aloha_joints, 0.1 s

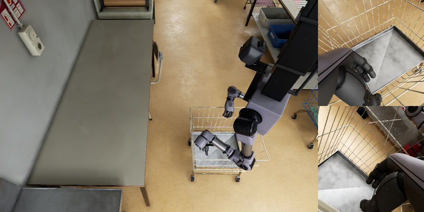R joints -25 12 127 53 -110 -108, 190 -202 604, 8 14 -99, -56 82 7, 33, tips 15 23 125, 23 71 125, 5 71 125, -13 71 122, -33 72 110. L joints -26 2 128 24 -108 -48, 173 224 604, -46 17 -87, -40 84 37, 33, tips 15 -23 124, 23 -71 125, 5 -71 125, -13 -71 122, -33 -72 110. Torso joints 378. Base. Camera 86 955 2083, 36 -48 -80, -81 -58 -2
[-0.449, 0.027, 2.230, 0.421, -1.883, -0.834, 0.35, 0.015, -0.023, 0.124, 0.023, -0.071, 0.125, 0.005, -0.071, 0.125, -0.013, -0.071, 0.122, -0.033, -0.072, 0.110, -0.438, 0.208, 2.214, 0.930, -1.916, -1.882, 0.34, 0.015, 0.023, 0.125, 0.023, 0.071, 0.125, 0.005, 0.071, 0.125, -0.013, 0.071, 0.122, -0.033, 0.072, 0.110, 0.378, 0.000, 0.000, 0.000]

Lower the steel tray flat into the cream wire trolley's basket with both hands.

[-0.449, 0.028, 2.228, 0.422, -1.881, -0.834, 0.35, 0.015, -0.023, 0.124, 0.022, -0.070, 0.125, 0.005, -0.071, 0.125, -0.013, -0.070, 0.122, -0.034, -0.072, 0.110, -0.438, 0.206, 2.213, 0.929, -1.916, -1.883, 0.35, 0.015, 0.023, 0.124, 0.023, 0.070, 0.125, 0.005, 0.071, 0.125, -0.013, 0.070, 0.122, -0.034, 0.072, 0.110, 0.388, 0.000, 0.000, 0.000]
